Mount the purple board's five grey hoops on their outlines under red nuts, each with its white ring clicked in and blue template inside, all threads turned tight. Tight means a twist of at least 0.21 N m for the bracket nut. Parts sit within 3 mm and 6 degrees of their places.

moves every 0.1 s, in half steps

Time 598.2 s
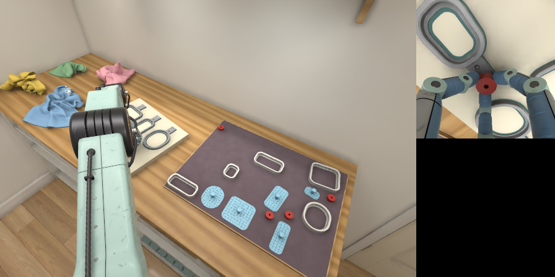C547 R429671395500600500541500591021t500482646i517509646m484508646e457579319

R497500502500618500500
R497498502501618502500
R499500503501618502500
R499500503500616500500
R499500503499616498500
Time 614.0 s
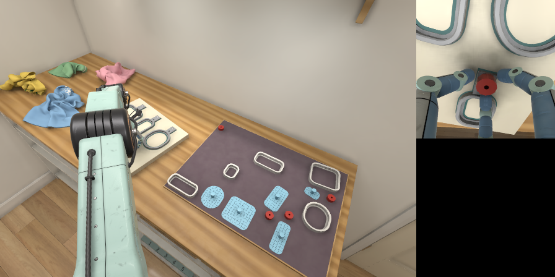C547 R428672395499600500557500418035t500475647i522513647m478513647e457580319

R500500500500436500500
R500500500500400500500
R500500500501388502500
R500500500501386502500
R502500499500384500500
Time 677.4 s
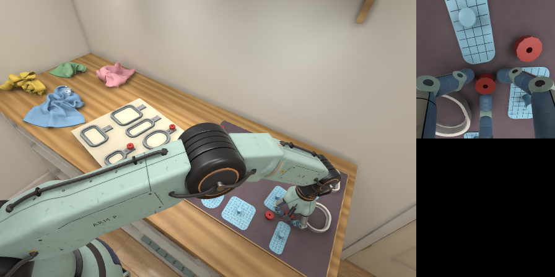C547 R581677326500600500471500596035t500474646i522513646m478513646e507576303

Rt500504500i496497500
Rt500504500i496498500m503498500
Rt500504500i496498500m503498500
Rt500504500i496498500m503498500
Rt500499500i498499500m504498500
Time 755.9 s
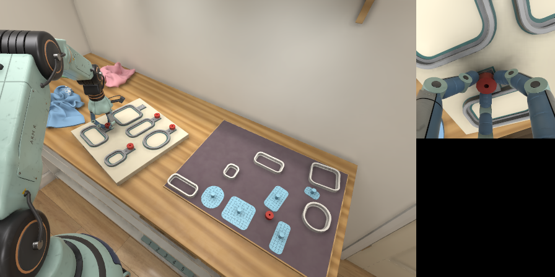C547 R395671426499600500487500401024t500481647i518511647m483510647e410559357

R500500500499592498500t500503499i497498499m504497498
R500500500499612498500t500510495i488493494m512493493
R500500500500616500500t500518492i481490489m519488488
R499500498498618501500t500518491i479489487m520487487
R499500498498618501500i479490488m519488488
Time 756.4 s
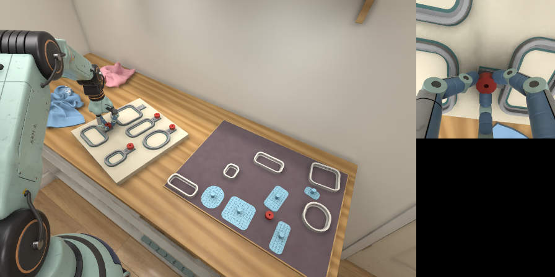C547 R396672426499600500407499463021t500482646i517509646m485509646e410559357

R499500498500616500500
R499498498500616500500
R497498499498616501500
R497500499498616501500
R497500499498616501500
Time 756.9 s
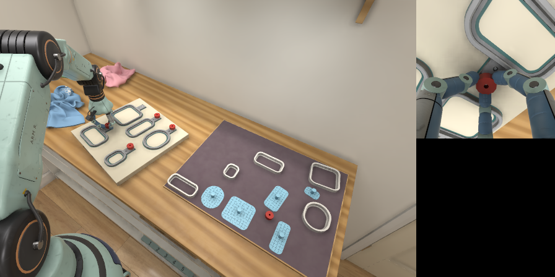C547 R396672426499600500425499566020t500482646i516509646m484508646e410559357

R497498499498614501500
R498498501498616501500
R498500501500618500500
R498500501500616500500
R497498502500608500500
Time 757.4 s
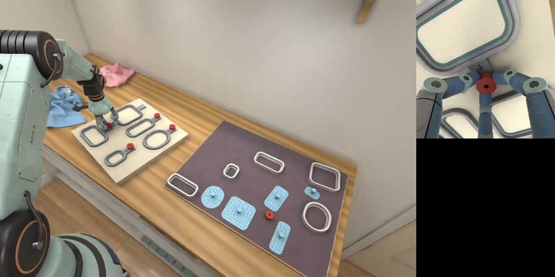C547 R396672426499600500524500597020t500482646i517509646m485509646e410559357

R497498502500566500500
R498500501500524500500
hold
Ri479492488m518486488
R499498503501502502500
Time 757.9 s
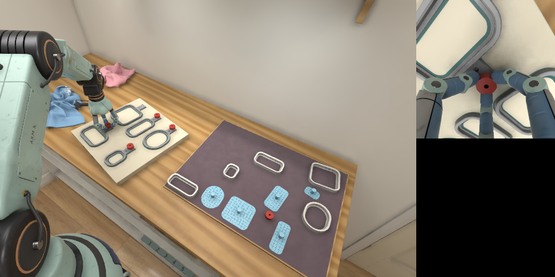C547 R396672426499600500544500590020t500482646i517508646m485510646e410559357

R499498503501514502500
R499498503500526500500i479493488m517485488
R498498501500530500500
R498498501500530500500i478495489m517484488
R498498501500532500500
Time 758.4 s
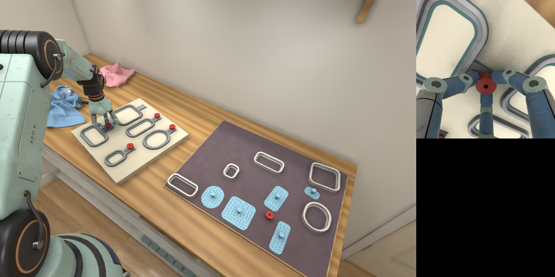C547 R396672426499600500564501577020t500482646i517507645m485510646e410559357

R498498501500532500500
R499498503500532500500
R499500503500532500500i478496489m516483488
R500498500500534500500
R500498500500532500500
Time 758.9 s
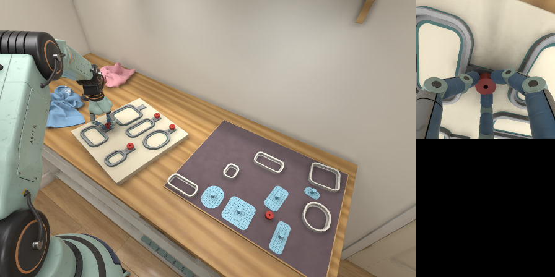C547 R395672426499600500584501554020t500482646i517507645m485511646e410560357

R500500500500532500500i478498489m516481487
R500498500501532502500
R500498500501524502500
R500498500500516500500
R500498500500512500500i477500489m515479487
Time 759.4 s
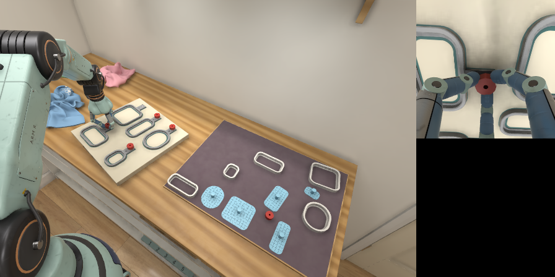C547 R395672426499600500594501534020t500483646i517506645m485511646e410559357

R500498500500512500500
R500498500500512500500
R500498500500512500500i476501489m515478487
R500498500500512500500
R500498500500512500500t501516492i476502489m514477487
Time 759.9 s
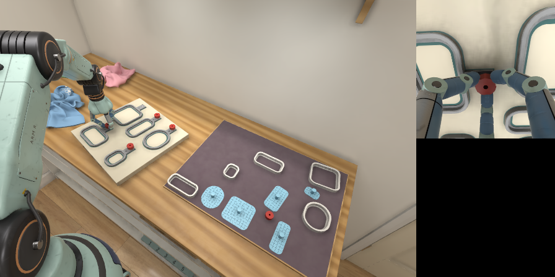C547 R395672426499600500597501525020t500483646i517506645m485511646e410560357

R500498500500512500500
R500498500500514500500
R502498499500514500500i476503489m514476486
R502500499500512500500
R500500500500500500500
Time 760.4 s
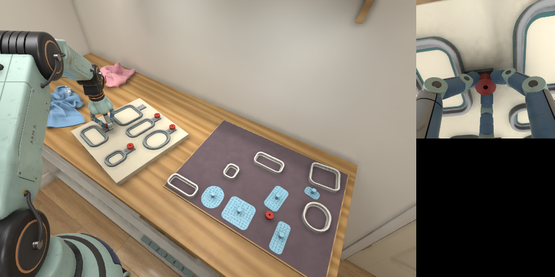C547 R395672426499600500599501517020t500483646i517507645m484511646e410560357

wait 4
Rt501515492i478501490m516478487
Rt500507496i491498496m509491495
Rt500499500i500501500m500500501
Rt500498500i502502500m498501500
Rt500496500i503503500m495501500
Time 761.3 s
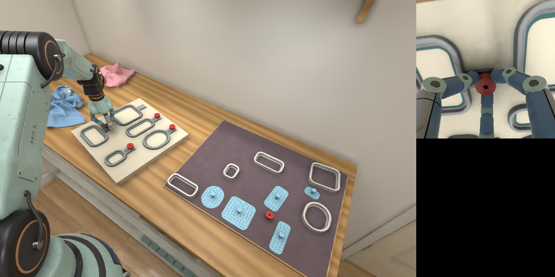C547 R395672426499600500598501518024t500481646i518507646m483512647e410560357

Rt500493500i505505500m494502499
Ri505506501m494501500
Ri503504501m497501500
Ri501502501
R500488500
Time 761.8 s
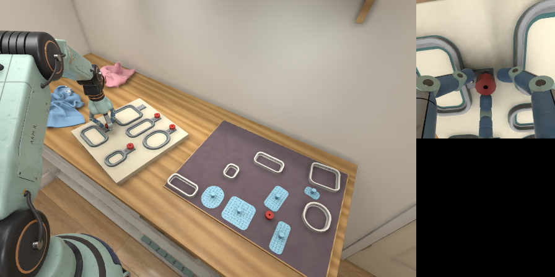C547 R395672426499600500598501518036t500474646i523513646m477514646e410560357

R500472500m500499500
R508450494500498500500t500502500i496499499m503498499
R521430488500494500500t500507498i491495497m509494497
R549432472500486500500t500500501i500501500m500500501
R583454451500476500500t500498501i502501501m497501501
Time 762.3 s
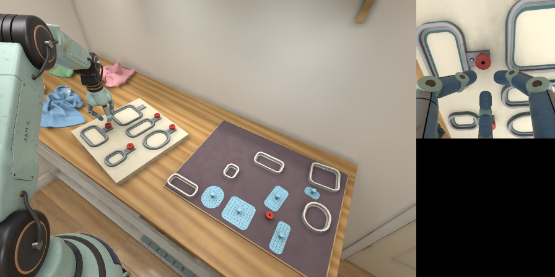C547 R401658423499600500597501523026t500478645i518510645m482510645e413549351

R605478438500470500500
R613492435499468498500
R612498434497468499500m499501500
R612498434497468499500
R612498434499470498500
